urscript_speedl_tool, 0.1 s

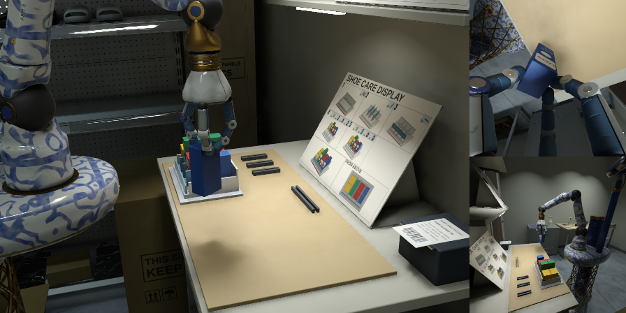R -58 299 859, 0 100 0, 76 0 -65, 27, tips 0 -42 146, 10 6 146, -9 6 146. Base. Camera 1388, -1 35 94, 100 4 0

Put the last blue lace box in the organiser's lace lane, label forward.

speedl(in_tool([0.133, -0.112, -0.019, -0.04, -0.06, -1.57]), a=5)
rq_move(233)
set_thumb([0.000, 0.000, 0.000])
set_index([0.000, 0.000, 0.000])
set_middle([0.000, 0.000, 0.000])
set_base([0.000, 0.000, 0.00])
